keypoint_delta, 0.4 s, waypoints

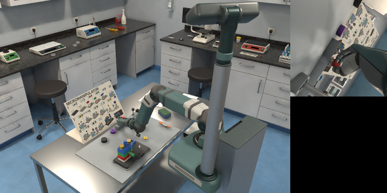R -157 1058 1564, -4 26 97, -100 0 -4, 13, tips 15 33 124, 24 61 125, 6 61 125. Base. Camera 1125, 0 49 87, 100 0 0

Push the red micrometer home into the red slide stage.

R499468499488500500514500501t503523491i498489496m499489495 B500500500
